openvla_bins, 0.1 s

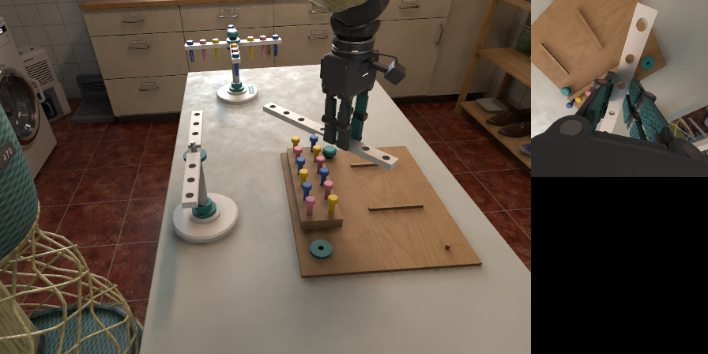R 140 -79 672, 3 79 62, -72 45 -53, 24. Base. Camera 573, -2 -79 -62

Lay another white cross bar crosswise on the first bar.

118 124 125 128 116 118 0 128 128 128
